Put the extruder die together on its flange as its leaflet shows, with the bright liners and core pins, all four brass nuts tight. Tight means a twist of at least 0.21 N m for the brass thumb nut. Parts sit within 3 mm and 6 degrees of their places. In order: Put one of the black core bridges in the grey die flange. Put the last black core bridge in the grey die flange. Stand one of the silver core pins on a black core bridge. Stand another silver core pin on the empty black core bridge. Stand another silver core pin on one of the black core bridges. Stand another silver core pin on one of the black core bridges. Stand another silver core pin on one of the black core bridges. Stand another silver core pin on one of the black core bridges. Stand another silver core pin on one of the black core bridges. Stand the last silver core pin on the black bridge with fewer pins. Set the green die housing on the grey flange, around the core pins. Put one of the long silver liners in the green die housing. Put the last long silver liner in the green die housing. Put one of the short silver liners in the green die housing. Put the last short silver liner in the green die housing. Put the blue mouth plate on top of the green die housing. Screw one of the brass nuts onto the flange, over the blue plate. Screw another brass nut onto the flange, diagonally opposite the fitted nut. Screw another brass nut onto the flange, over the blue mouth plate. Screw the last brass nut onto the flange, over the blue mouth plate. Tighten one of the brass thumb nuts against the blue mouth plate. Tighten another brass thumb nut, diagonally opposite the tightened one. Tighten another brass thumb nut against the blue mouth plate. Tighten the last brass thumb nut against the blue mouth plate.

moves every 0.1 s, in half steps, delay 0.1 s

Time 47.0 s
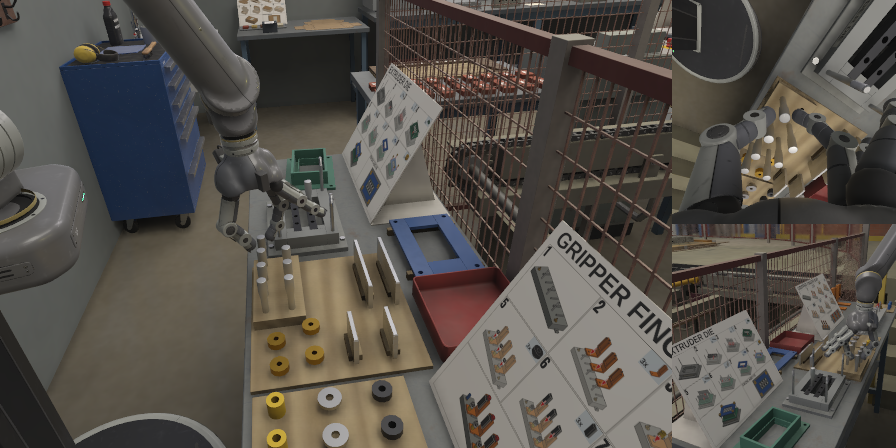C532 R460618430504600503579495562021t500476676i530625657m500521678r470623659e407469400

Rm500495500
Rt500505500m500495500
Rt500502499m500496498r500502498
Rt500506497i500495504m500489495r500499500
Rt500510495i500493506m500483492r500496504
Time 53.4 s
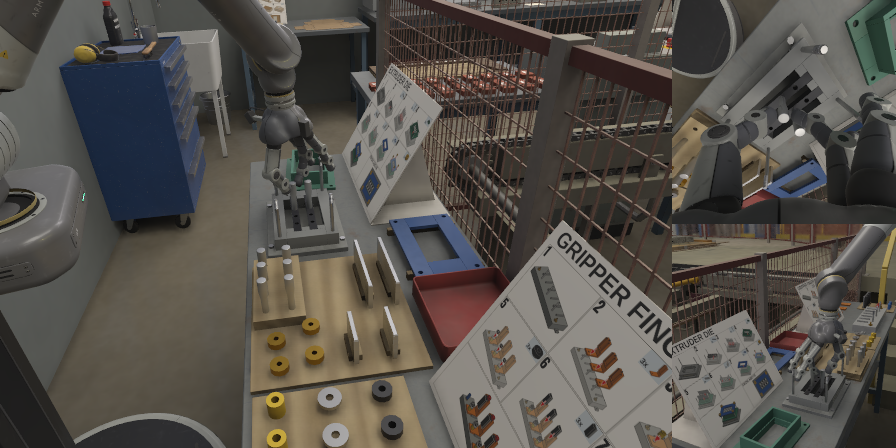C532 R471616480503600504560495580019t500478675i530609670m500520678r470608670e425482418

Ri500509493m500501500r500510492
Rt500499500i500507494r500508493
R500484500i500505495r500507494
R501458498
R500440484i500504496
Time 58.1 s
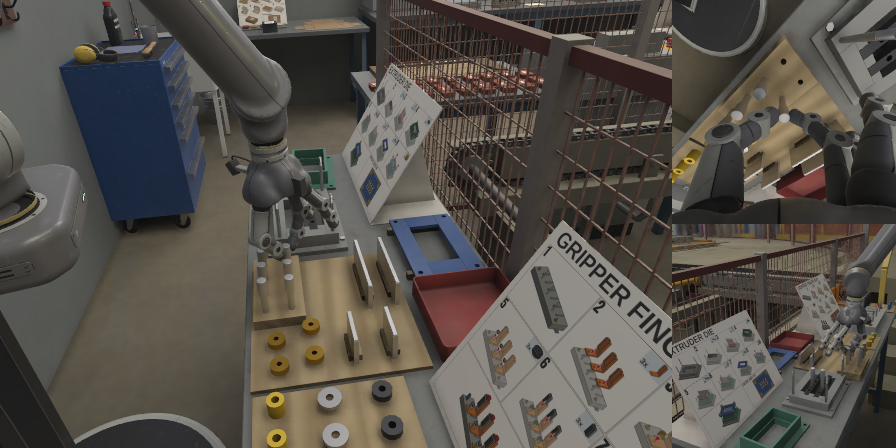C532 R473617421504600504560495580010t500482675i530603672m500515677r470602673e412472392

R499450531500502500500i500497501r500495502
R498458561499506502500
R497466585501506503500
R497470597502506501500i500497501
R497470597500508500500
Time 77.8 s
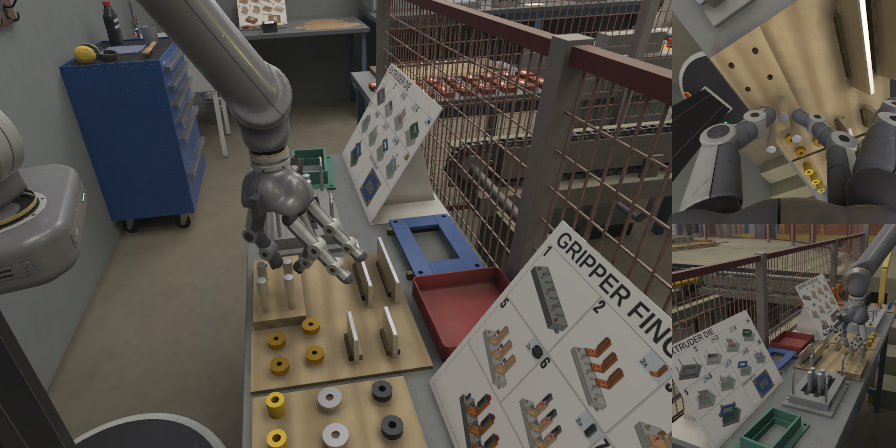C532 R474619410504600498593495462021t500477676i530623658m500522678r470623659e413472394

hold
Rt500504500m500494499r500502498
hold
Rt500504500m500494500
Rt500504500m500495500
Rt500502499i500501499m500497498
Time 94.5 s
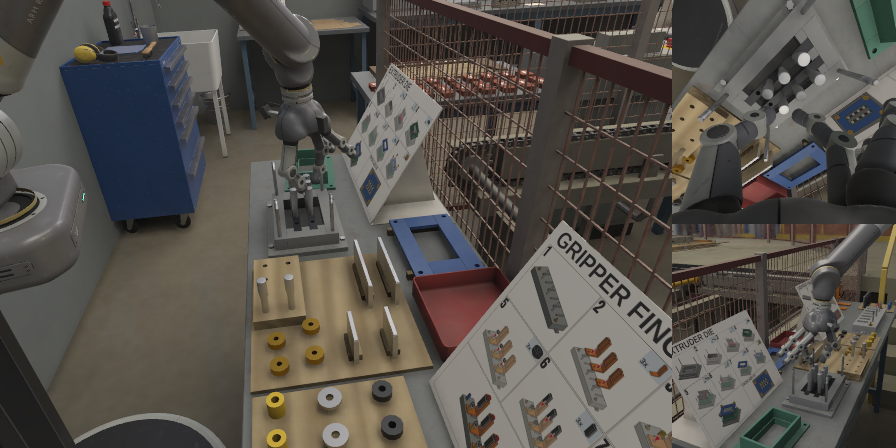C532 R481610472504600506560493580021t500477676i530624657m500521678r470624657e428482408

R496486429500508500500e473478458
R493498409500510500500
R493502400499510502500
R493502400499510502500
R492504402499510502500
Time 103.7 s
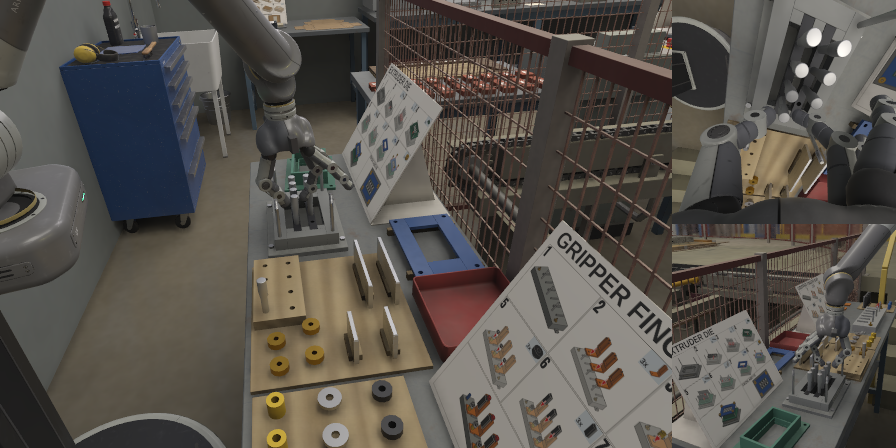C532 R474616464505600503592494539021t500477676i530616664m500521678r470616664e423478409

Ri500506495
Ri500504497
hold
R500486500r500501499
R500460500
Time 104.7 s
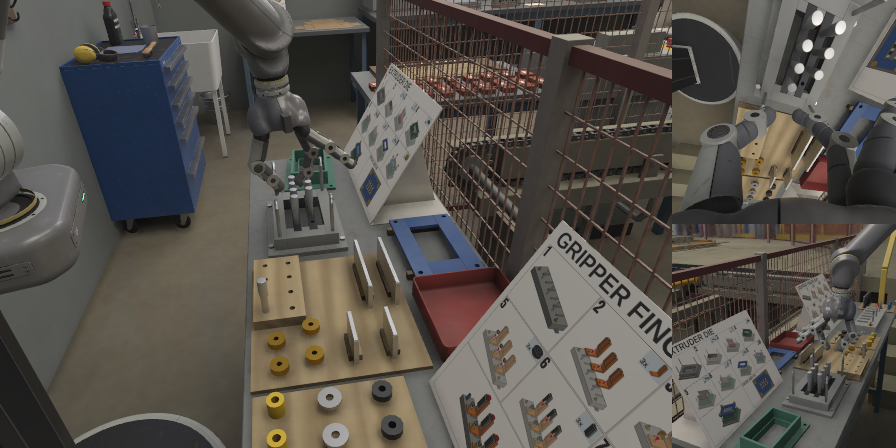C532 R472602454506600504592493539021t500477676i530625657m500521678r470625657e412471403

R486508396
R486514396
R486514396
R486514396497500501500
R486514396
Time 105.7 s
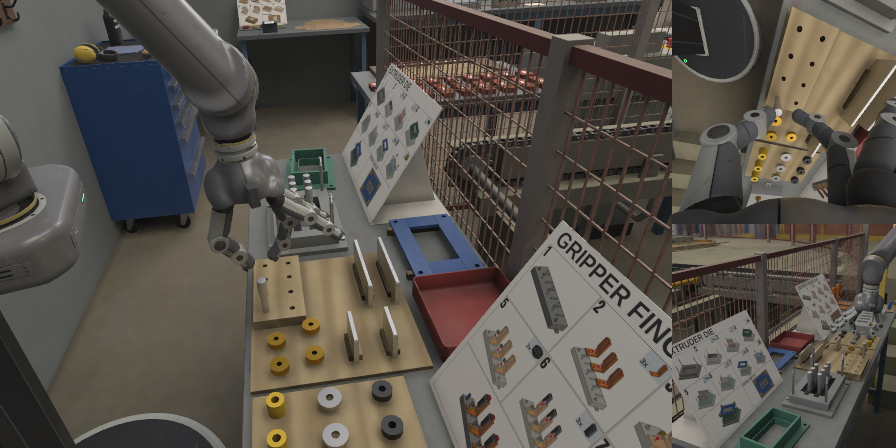C532 R465609400505600503592494539021t500477676i530625657m500521678r470625657e397466388

R498512487
hold
hold
hold
hold
R499516502
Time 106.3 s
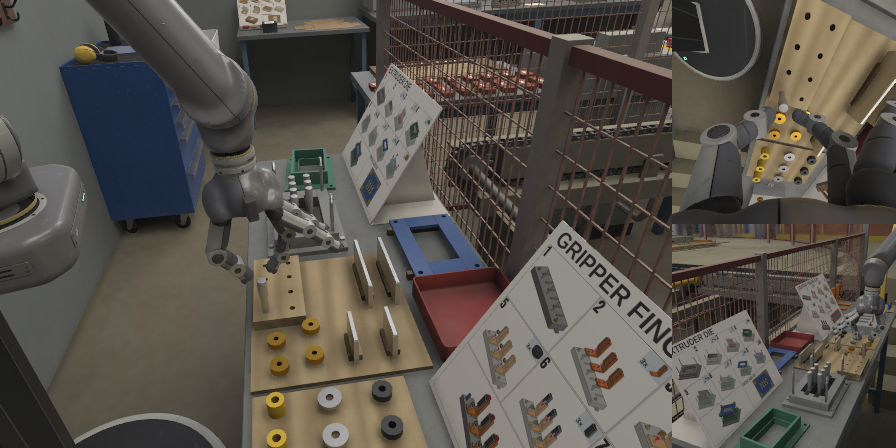C532 R464612398505600502592495539021t500477676i530625657m500521678r470625657e399467386

R499532502e528512486
R501532503e528512486
R500524500498502499500e520510493
R499512502e510504499
Re502500501
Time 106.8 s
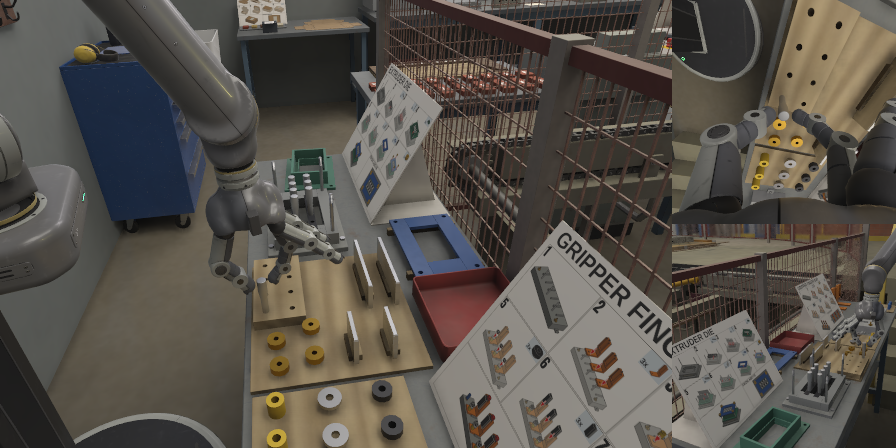C532 R464618398505600502592495539021t500477676i530625657m500521678r470625657e404469384

hold
hold
Rt500504500m500496500
Rt500505500
Rt500505500m500496500
Rt500505500m500496500
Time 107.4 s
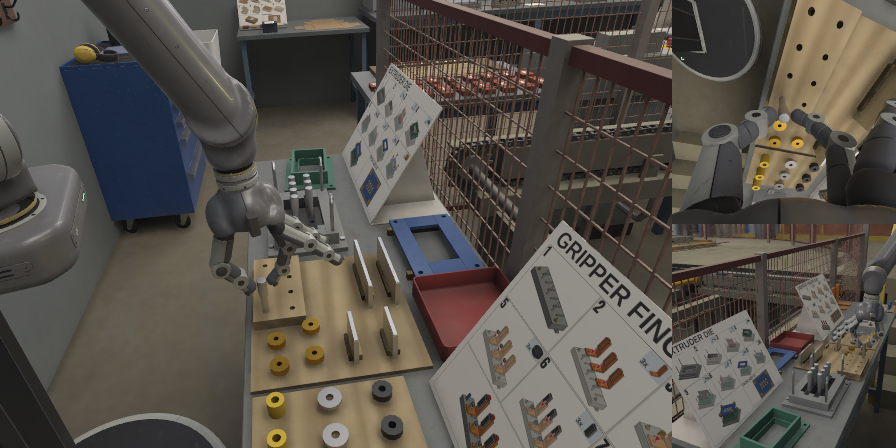C532 R464618398505600502592495539016t500479676i530625657m500519678r470625657e405469384

Rt500501500m500499500
Rt500504498i500499501m500493497r500498502
Rt500508496i500495504m500486494r500493506
Rt500512495i500491507m500481492r500493506
Ri500492506m500483493r500492506
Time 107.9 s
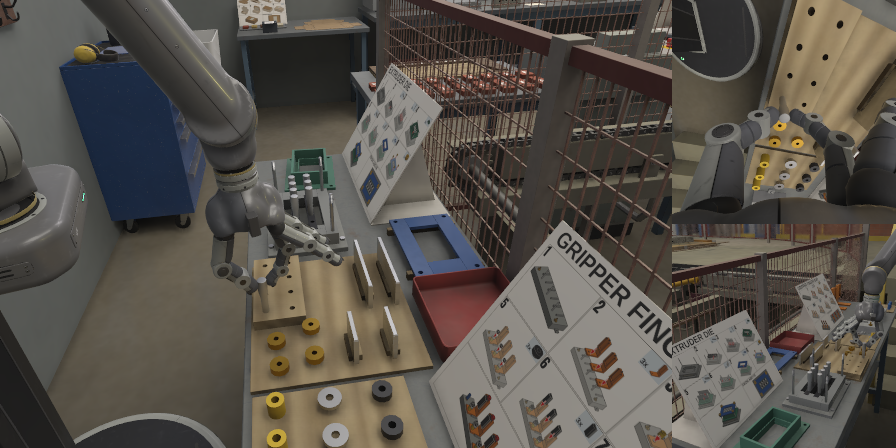C532 R464618398505600502592495539011t500482676i530623659m500516677r470622659e405469384

Ri500492506m500483493r500492506
Ri500492505r500492506
Ri500492505r500492505
Ri500492505r500492505
R500496500i500492505r500492505
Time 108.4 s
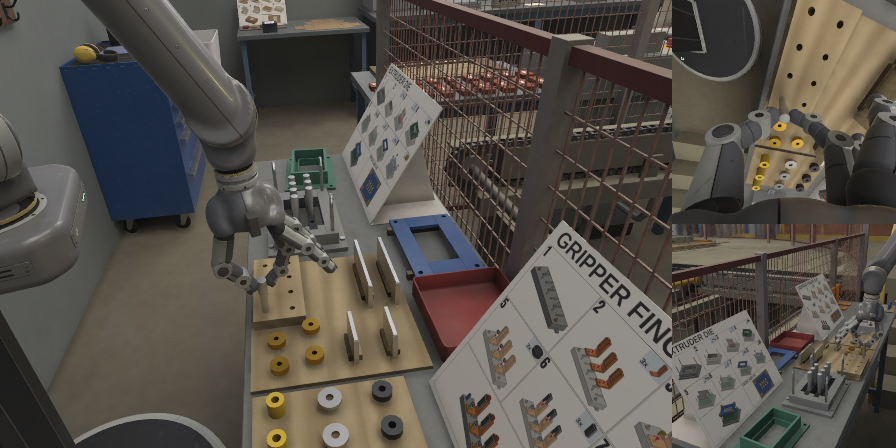C532 R464618398505600502592495539010t500483675i530609668m500516677r470610668e405469384

R500478500i500492505r500492505
R499458502i500491504r500492504
R502452513500496500500
R509456530500492500500i500495502
R516474557502488501500r500497501
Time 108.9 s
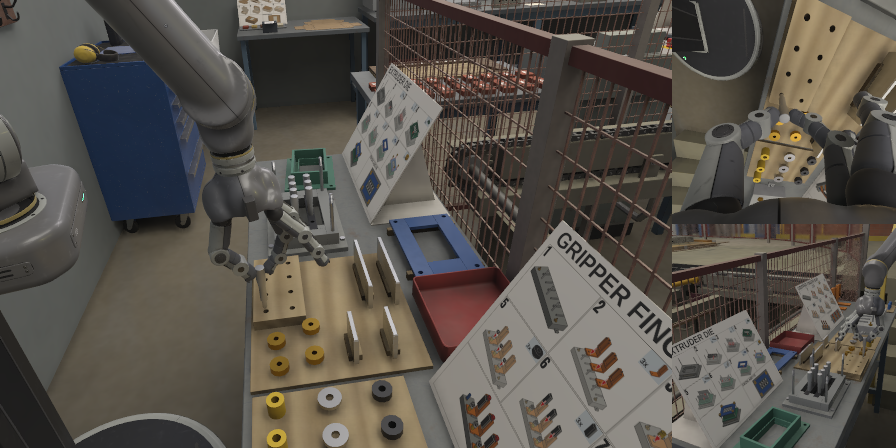C532 R464611399505600502592494540010t500483675i530597675m500516677r470598675e398466386

R522488581502482501500
R525496591500478500500
R525496596500478500500
R524496598500480500500
R525496596500480500500
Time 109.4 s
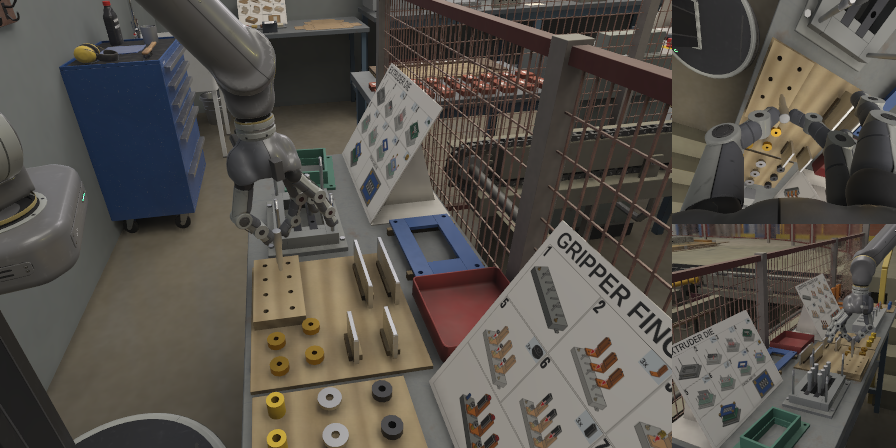C532 R470607420505600503584495554010t500483675i530595676m500516677r470595676e403468390

R526496594500478500500
R526494594503478499500
R525494596503480499500
R525496596500480500500
R525498591500478500500e547530526
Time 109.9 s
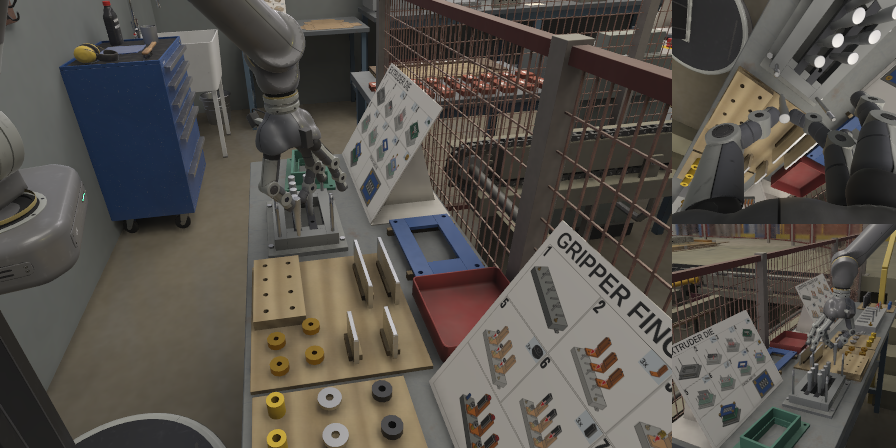C532 R477606447504600504571495570010t500483675i530595676m500516677r470595676e416473397

R522502581501480498500e544530524
R515514556501486498500
R508524532
R503518511
hold
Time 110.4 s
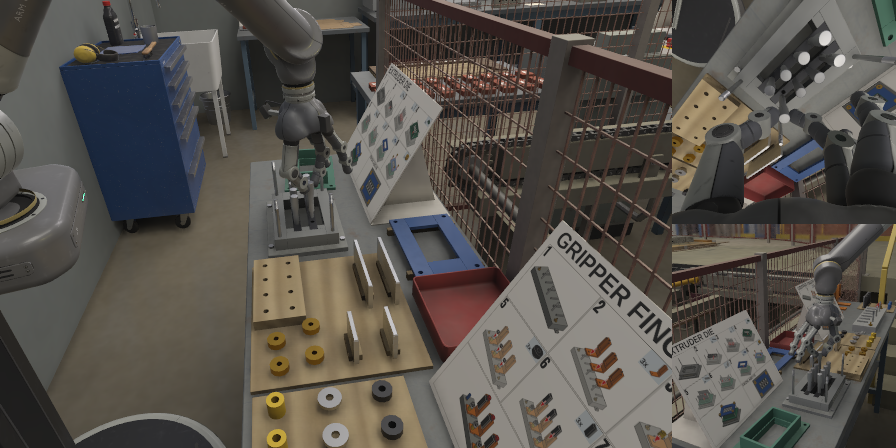C532 R482609465503600503560496580010t500483675i530595676m500516677r470595676e427481404

hold
hold
R500500500
hold
hold
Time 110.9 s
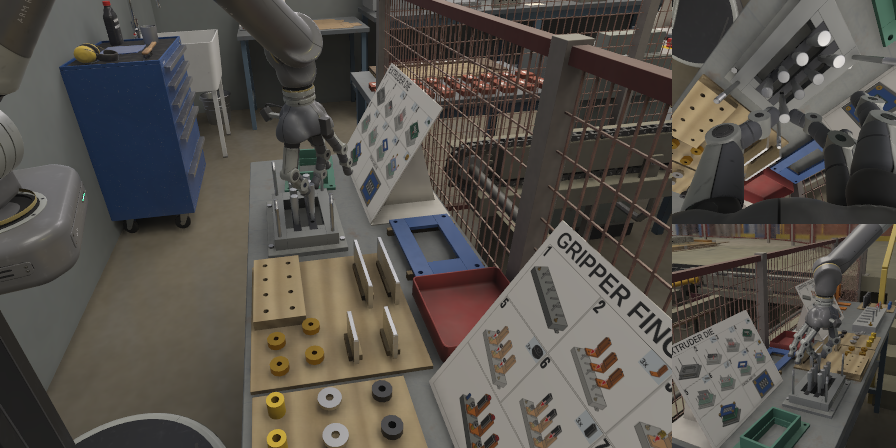C532 R482610465503600504560495579010t500483675i530595676m500516677r470595676e427481404

R497502501503500499500
R495504504504500497500
R496506503
R499506502
R501506498
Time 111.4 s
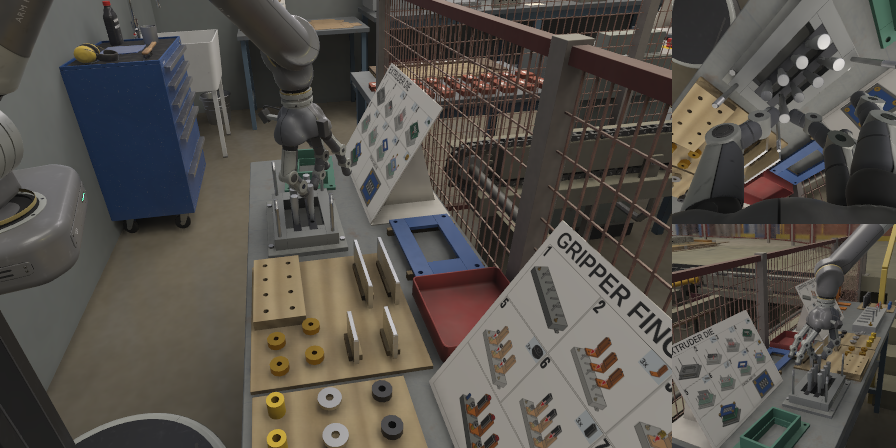C532 R482611466505600505560493579010t500483675i530595676m500516677r470595676e427481404

R502506496
R501510498
R500516500
R499522502
R500524500
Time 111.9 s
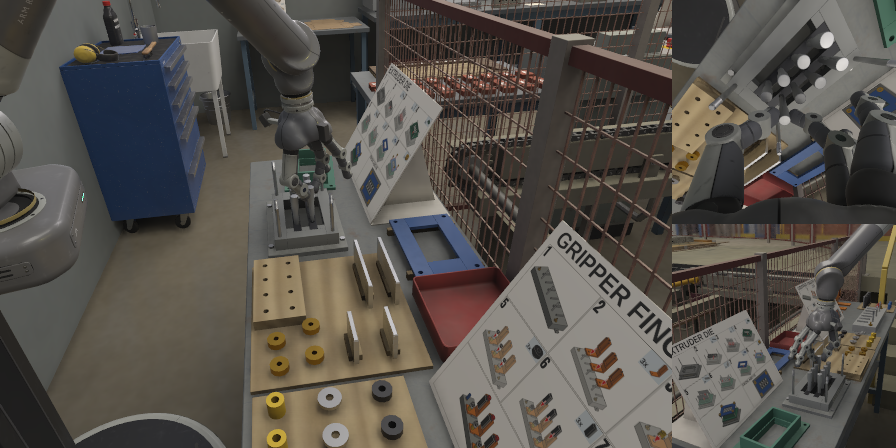C532 R482613466505600506560493579010t500483675i530595676m500516677r470595676e428482404

R498516499
hold
hold
hold
R500492500
R500480500
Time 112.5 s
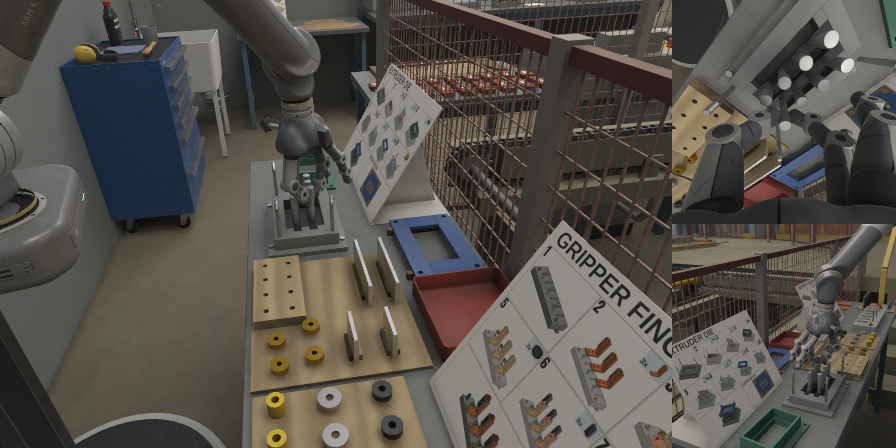C532 R482615466505600505560493579009t500483675i530595676m500515677r470595676e429483405

R499472502
R500472500
R500484500
hold
R500500500
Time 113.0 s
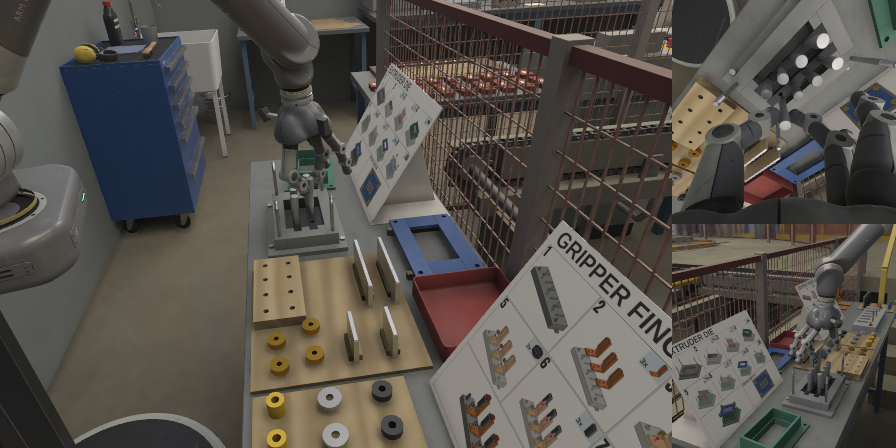C532 R482610466505600506560493579010t500483675i530595676m500516677r470595676e426480404

hold
hold
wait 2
R497514501496500498500
R496526500496500495500
R497520501
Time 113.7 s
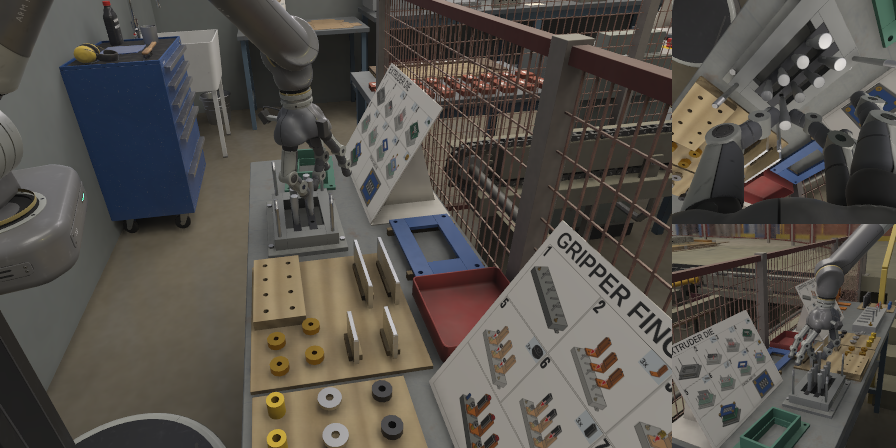C532 R482612466505600504560494579010t500483675i530595676m500516677r470595676e427481405

R497506501
R499502497498500499500
R500504500
R500506500
R501508498
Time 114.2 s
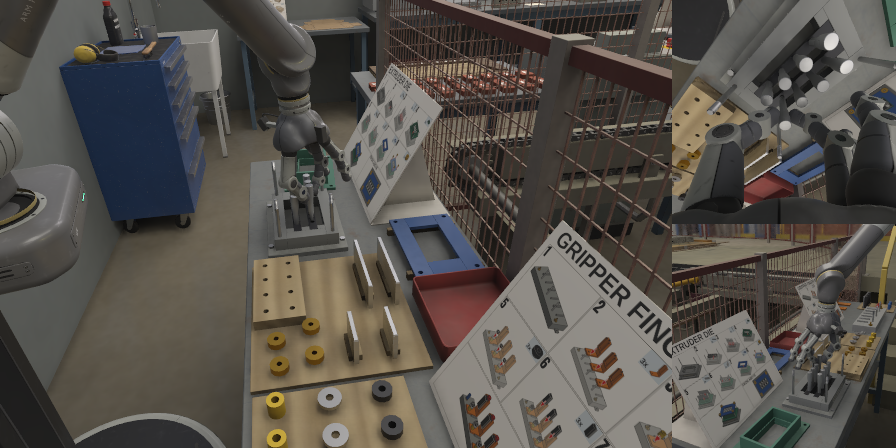C532 R481614466507600503560494580010t500483675i530595676m500516677r470595676e427481406

R501510498
R499514502
R499516502
R500516500
R501510498
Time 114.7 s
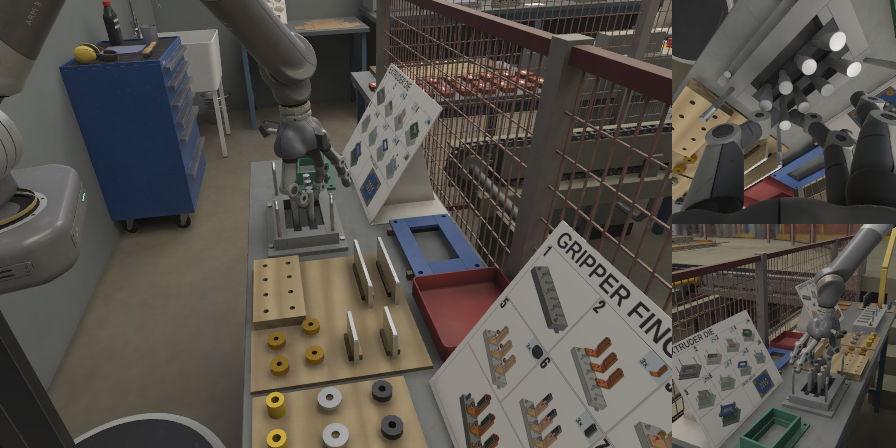C532 R482618466507600503560494580010t500483675i530595676m500516677r470595676e429483407

hold
hold
R498500499t500508497m500487495
Rt500503499m500495499
Rt500499500m500501500
Rt500498500m500502500
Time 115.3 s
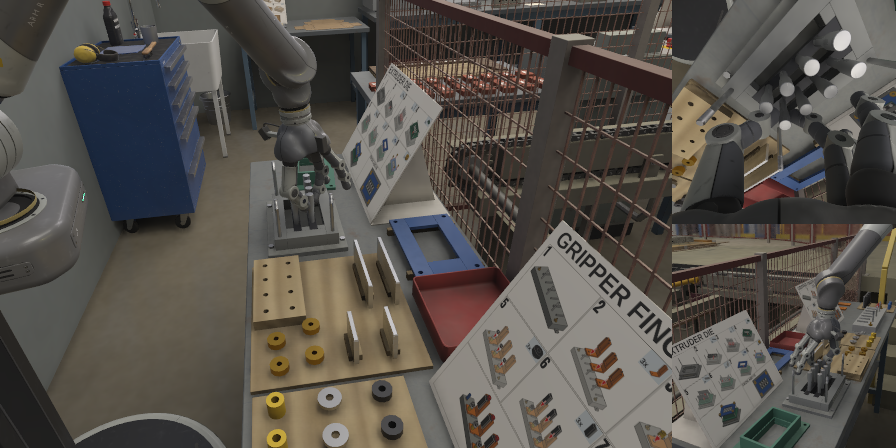C532 R481619466507600503560494580010t500482675i530595676m500516678r470595676e430483408

Rt500497500m500503500
hold
hold
Rt500498500i500510495r500510495
Rt500498500i500517491m500501500r500519489
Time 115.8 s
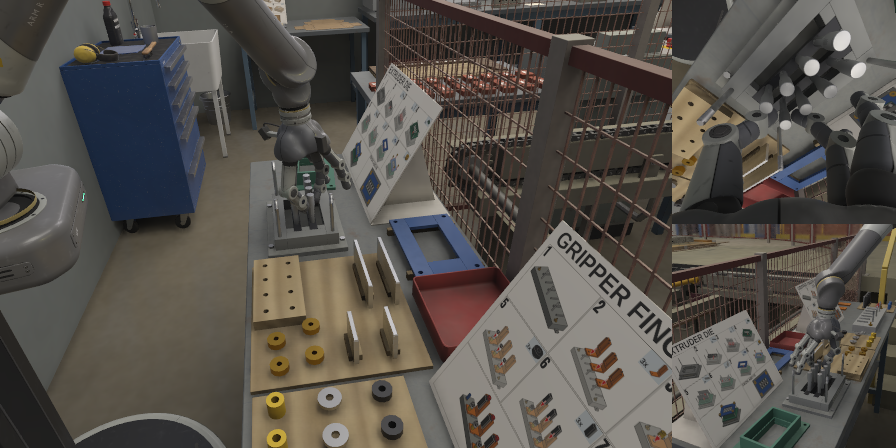C532 R481619466507600503560494580017t500479676i530595676m500520678r470595676e430483408

Rt500498500i500517490r500520488
Ri500516490m500501500r500518488
Rt500499500i500513491m500501500r500511492
Ri500510492r500507494
Rr500504496
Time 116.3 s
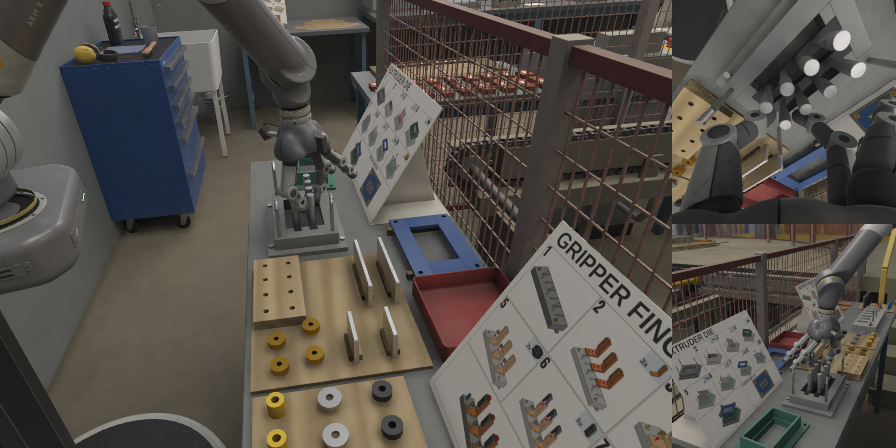C532 R481619466507600503560494580021t500477676i530621661m500521678r470621660e430483408

hold
R500494500i500504496
R500474500
R499448502
R499428506
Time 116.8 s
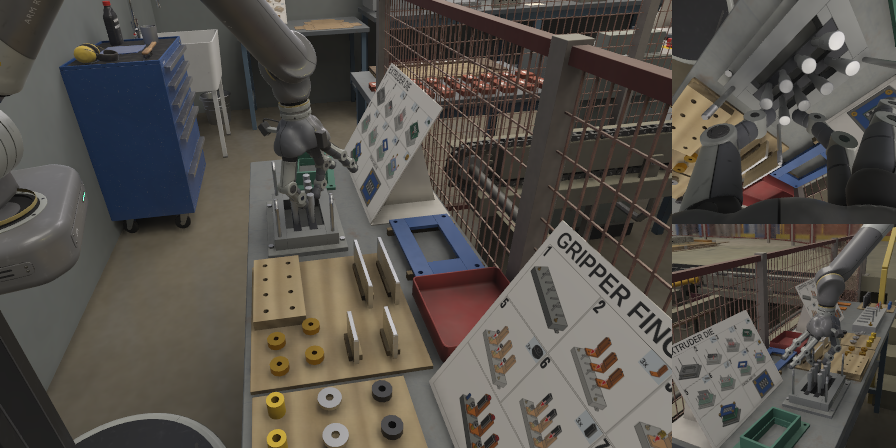C532 R482615466507600503560494580021t500477676i530622660m500521678r470624657e428482407

R499424518
R498442540500504500500
R497462563499508502500e504504523
R496482573498520504500
R497498576498532504500
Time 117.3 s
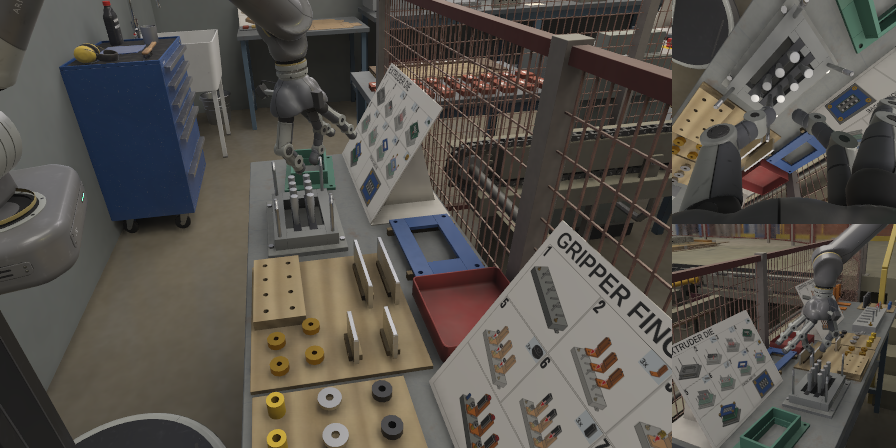C532 R481599476507600502564494576021t500477676i530622660m500521678r470624657e422478408

R494508586501536503500
R493516595501534503500
R493522599499532502500
R494526602500532500500
R493526604502532501500
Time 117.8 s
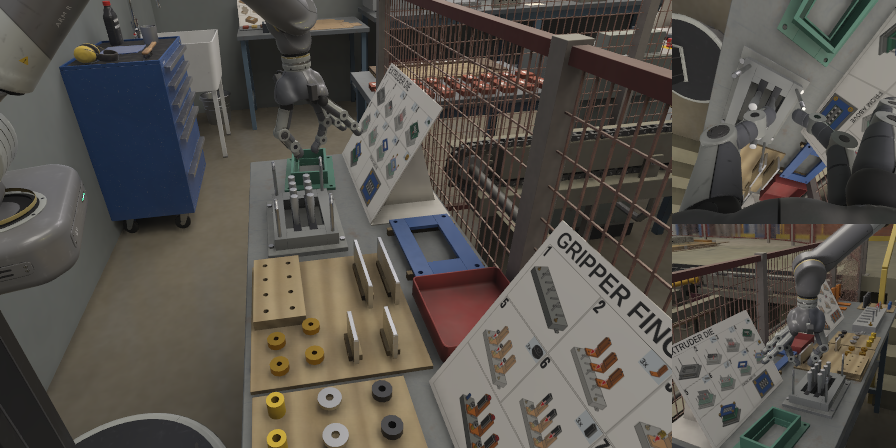C532 R480603501504600499586497551021t500477676i530622660m500521678r470624657e429487426

R494526602502532501500
R495526600502530501500e510560572
R494526602502530501500e509566571
R492528601504532502500
R494530597504532500500
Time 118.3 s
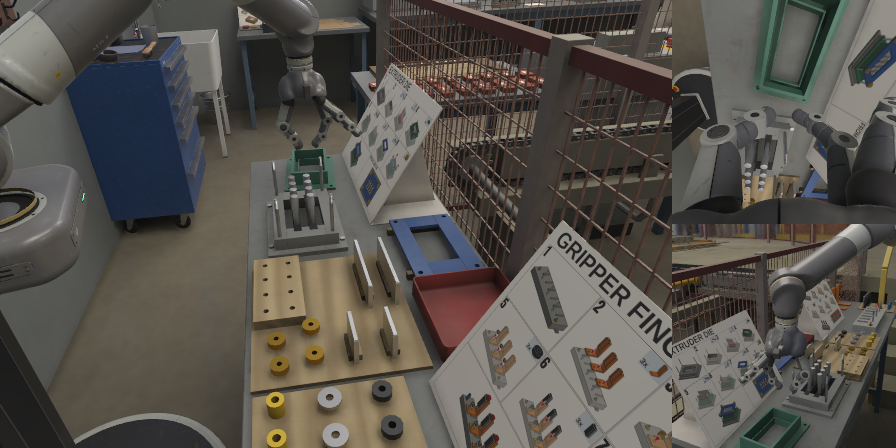C532 R478610529501600499597499523021t500477676i530622660m500521678r470624657e432504447

R497534580503526499500
R497536560503518499500
R500540534503510499500
R500538516
R502524505
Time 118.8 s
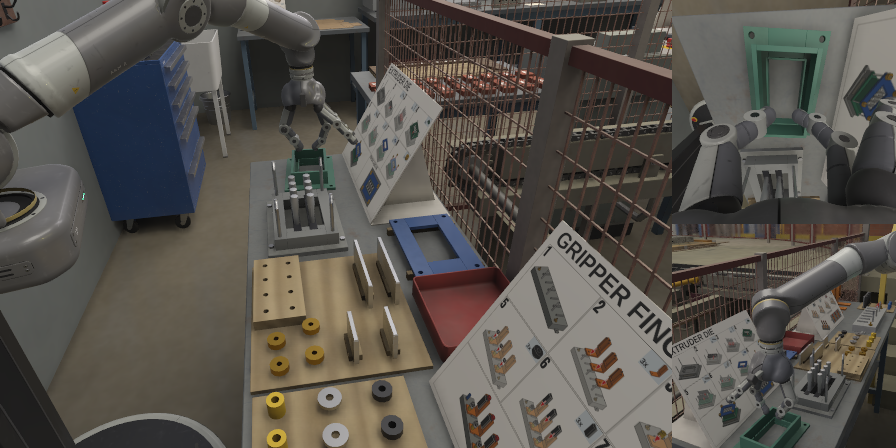C532 R477621546500600500600500504021t500477676i530622660m500521678r470624657e431522463

hold
R500500500
R500500500500500500500
hold
hold
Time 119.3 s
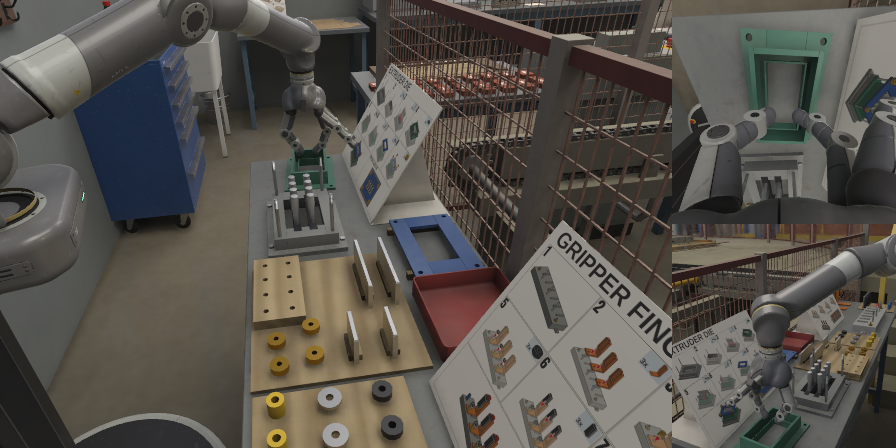C532 R477623547501600500600499504021t500477676i530622660m500521678r470624657e431524464

Rt500499500m500501500
Rt500490504i500499500m500510503r500496504
Rt500470507i500489508m500532506r500485512
Rt500444504i500478514m500544505r500476517
Rt500442497i500481511m500554497r500474516
Rt500460494i500484507m500539494r500479511
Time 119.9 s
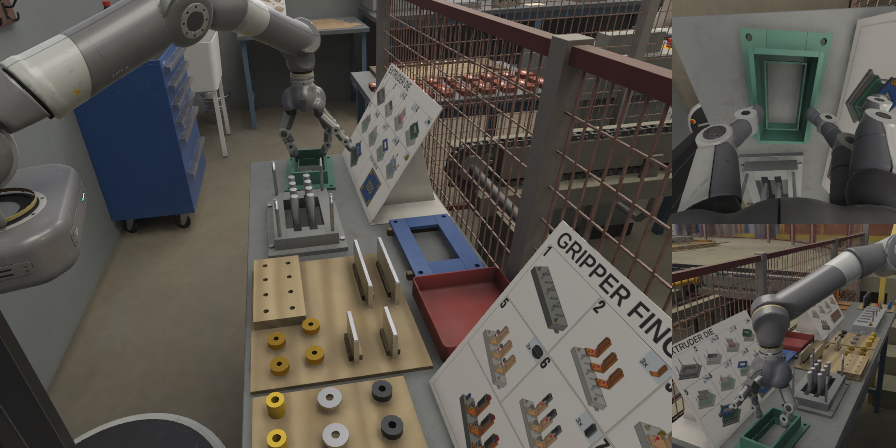C532 R477623547501600500600499504076t500450683i530606671m500550684r470611668e431524464

Rt500479494m500524494r500488505
Rt500488495
Rt500493497
R500502500t500501498i500497499m500496499r500496500
R500516500t500511500i500489500m500488500r500488500
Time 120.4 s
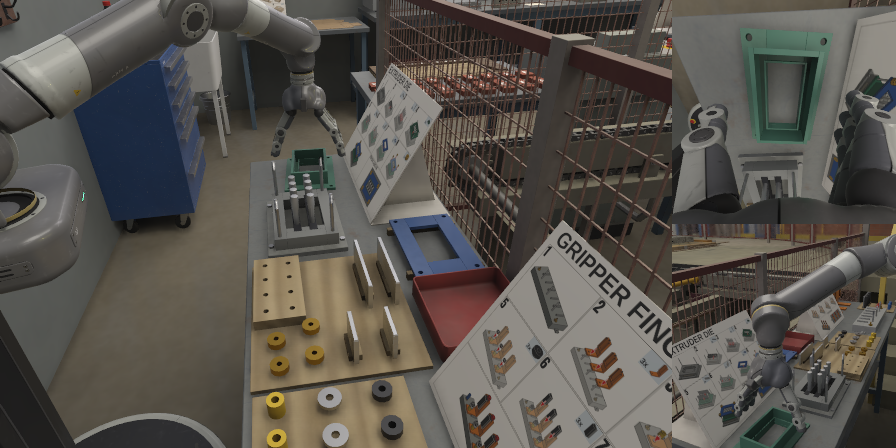C532 R477623547501600500600499504152t500408676i530590679m500590678r470590678e431524464

R500532500500498500500t500512500i500489500m500488500r500488500
R500540500t500510500i500489500m500489500r500489500
R500538500t500508499i500490499m500489499r500489499
R498532499t500507500i500491500m500496500r500496500
R500522500t500506500i500497500m500496500r500495500
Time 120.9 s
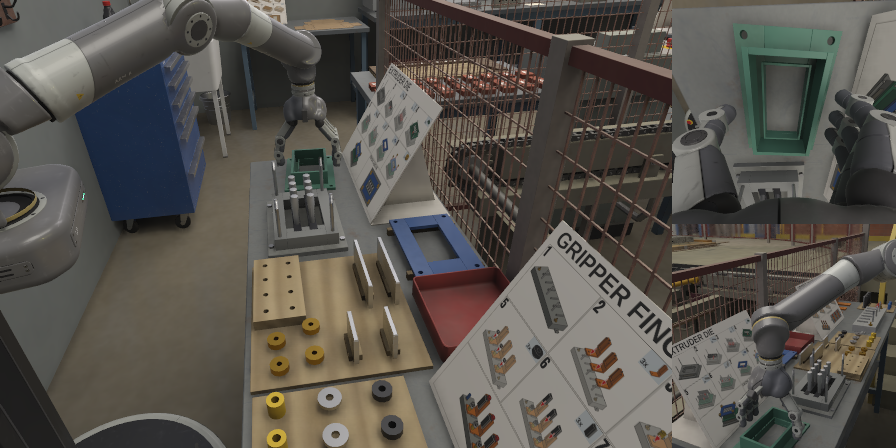C532 R477631547501600500600499505127t500422676i530573679m500572678r470573678e432528465

R500512500t500499500r500499500
Rt500500501i500498500m500495500r500495500
Rt500503499m500499500r500498500
Rt500502500i500500499m500499500
Rt500503499i500498500m500497500r500497500
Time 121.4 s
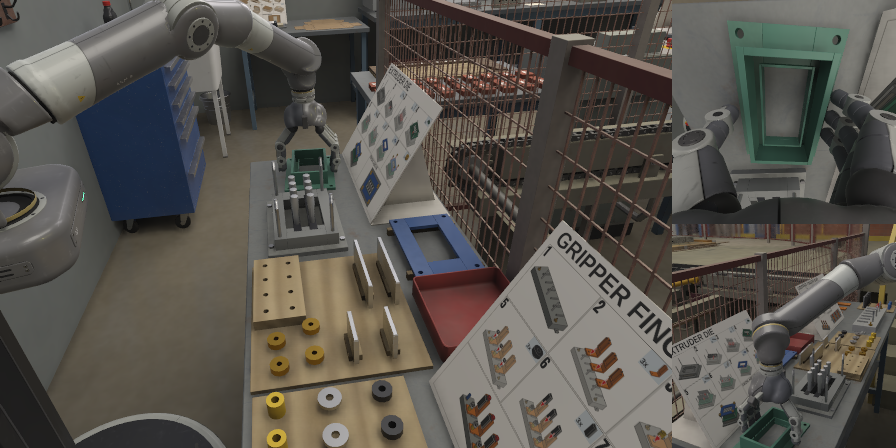C532 R477634547501600500600499505118t500426677i530569678m500567678r470568678e432530466

Rt500510499i500490500m500488500r500488500
Rt500512499i500488500m500488500r500488500
Rt500511500i500488500m500488500r500488500
Rt500508500i500490500m500501500r500499500
Rt500503500i500501500m500502500r500502500
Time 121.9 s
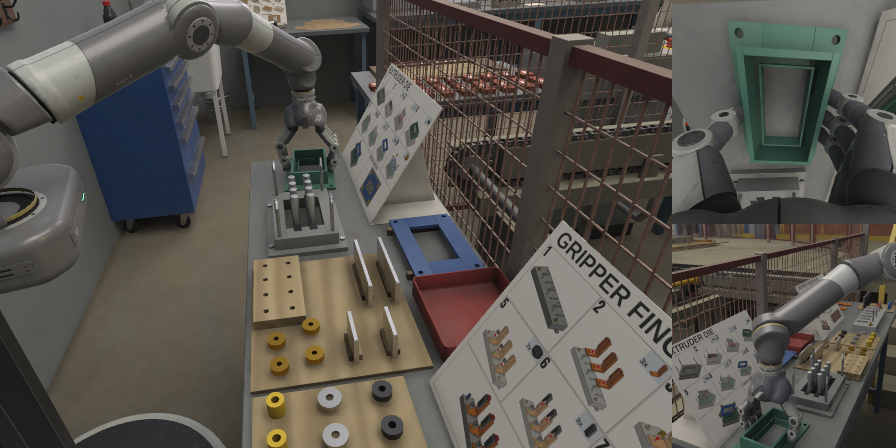C532 R477634547501600500600499505096t500438676i530558678m500557678r470557678e432530466

Rt500502501i500497500m500496500r500496500
Rt500511501i500492500m500490500r500489500
Rt500518500i500486500m500486500r500486500
Rm500488500r500488500
Rt500522498i500485499m500485499r500485499
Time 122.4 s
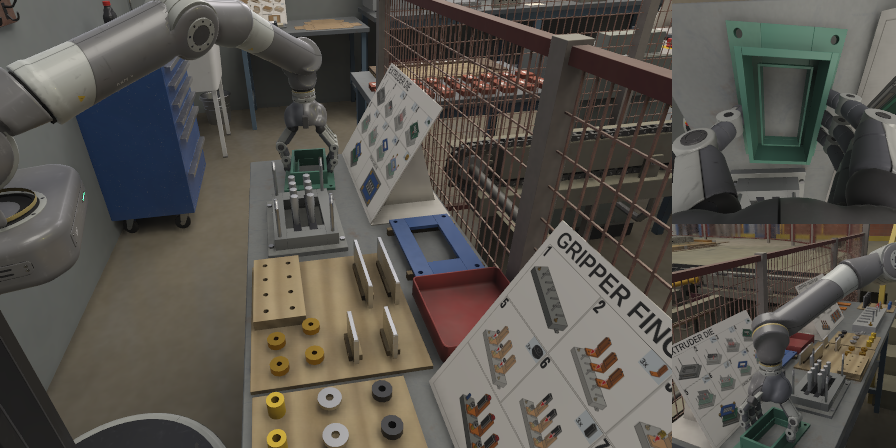C532 R477634547501600500600499505093t500439676i530555678m500555678r470555678e432530466

hold
hold
R498474499
R499448497
R501420494
R501404487
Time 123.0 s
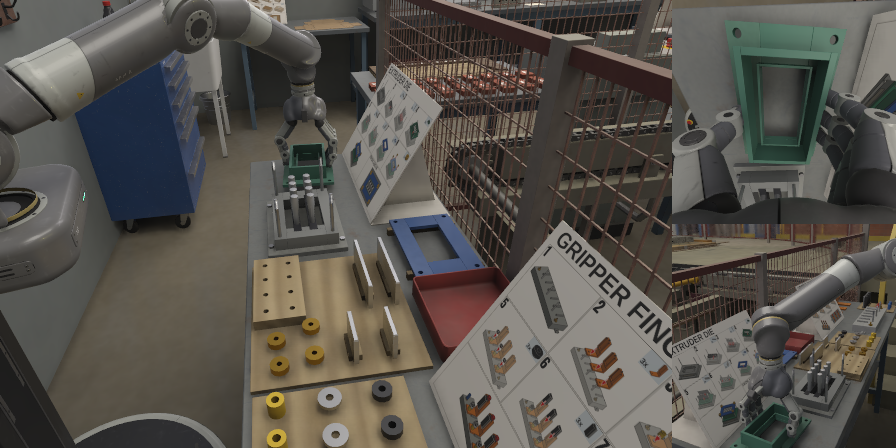C532 R477628547501600500600499505092t500439676i530555678m500554678r470554678e431527465

R501404478e496444470
R501412469
R501422453
R499426440500498500500
R500438422500496500500
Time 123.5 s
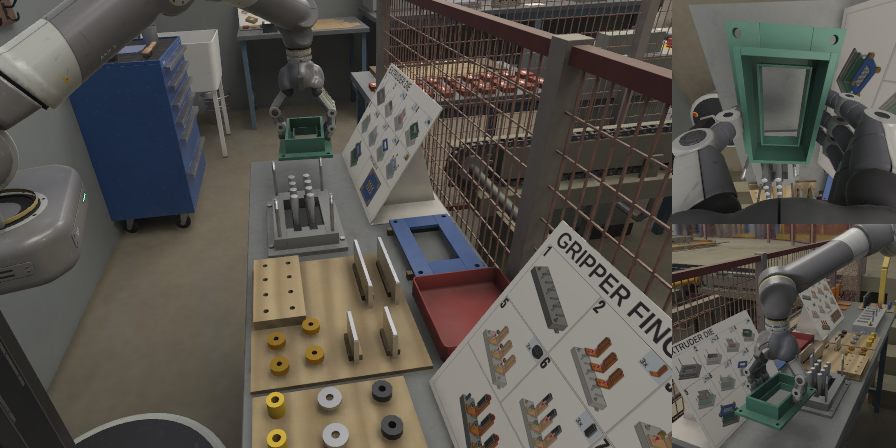C532 R477606538501600500600499506092t500439676i530555678m500554678r470554678e430510456

R502448410499496502500
R501464400499496502500
R499476399499496502500
R498486396499496502500
R501492395e489454430
